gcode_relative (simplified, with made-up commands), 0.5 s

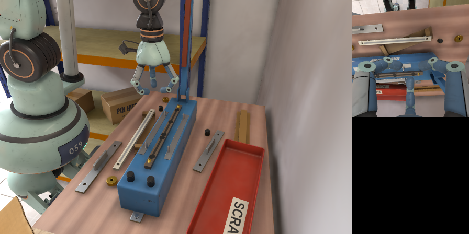R 306 80 141, 0 0 -100, 51 86 0, 37, tips 0 -27 132, 23 14 132, -23 13 132. Base. Camera 570 -490 453, -28 79 -54, 94 33 1

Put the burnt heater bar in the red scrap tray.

G91 G1 X34.5 Y-40.2 Z0.3 A0.0 B0.2 C-19.2 S38.1
